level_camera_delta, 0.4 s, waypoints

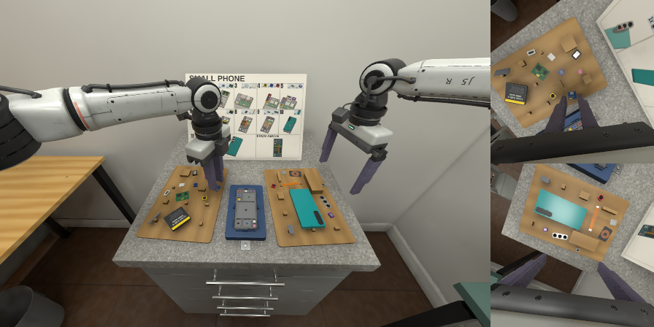R 273 352 377, 0 100 0, -28 0 96, 128. L -88 384 369, 0 100 0, 43 0 90, 27. Base. Head 0 40. Camera 419, 0 64 77, 100 0 0

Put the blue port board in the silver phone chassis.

R500500500500500500500 L497519502500500500500 B500500500 E501500
